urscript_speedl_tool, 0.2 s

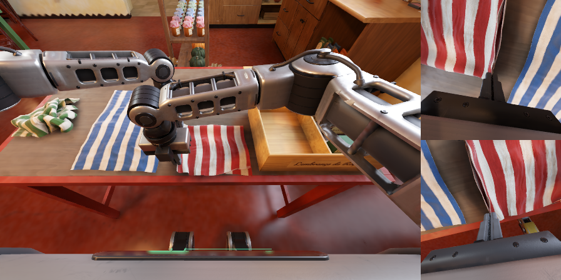R -98 404 217, 8 100 1, 100 -8 1, 2. L -107 405 360, 8 100 0, -100 8 0, 2. Base. Head 0 54. Camera 1254, 0 81 58, 100 0 0

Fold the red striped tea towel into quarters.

speedl(in_tool([0.000, 0.023, -0.027, -0.04, 0.01, 0.00]), a=5) # right
rq_move(247) # right
speedl(in_tool([0.000, -0.025, -0.028, 0.02, 0.00, 0.00]), a=5) # left
rq_move(247) # left
set_base([0.000, 0.000, 0.00])
set_head([0.00, 0.00])
